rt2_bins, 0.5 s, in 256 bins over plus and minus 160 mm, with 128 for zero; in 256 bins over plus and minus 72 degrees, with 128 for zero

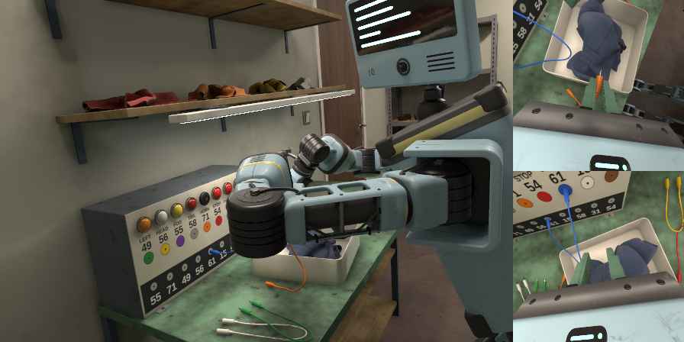R 559 -48 213, 58 1 -82, -1 -100 -1, 30. L 457 92 211, 11 -55 -82, -98 -21 1, 11. Base. Camera -35 953 560, 56 -80 -20, -83 -55 -10

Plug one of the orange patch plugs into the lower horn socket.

0 128 128 128 128 128 128 186 202 204 112 129 127 191 254 128 128 128
